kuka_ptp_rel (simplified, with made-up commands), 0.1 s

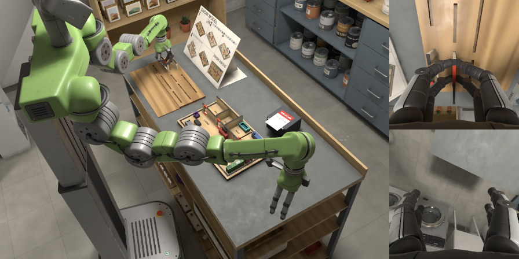R joints 26 53 39 15 129 136 63, 624 -463 299, 0 0 -100, 76 64 0, 126, tips 18 -74 147, 18 74 147, -18 74 147, -18 -74 147. L joints 60 39 29 16 31 -101 -14, 375 694 74, 0 0 -100, -97 -26 0, 0, tips 19 8 146, 18 -8 146, -18 -8 146, -18 9 146. Torso joints 791. Base. Camera 281 -1066 1353, 8 68 -73, 97 -22 -10

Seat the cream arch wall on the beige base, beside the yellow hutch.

R: PTP_REL {A1 0.00, A2 0.13, A3 -0.11, A4 0.11, A5 -0.17, A6 0.25, A7 -0.18}
L: PTP_REL {A1 -0.55, A2 -2.92, A3 5.33, A4 0.62, A5 1.92, A6 -4.06, A7 3.58}
L: GRIP(0.0)
SET_torso({t1 -1.2})
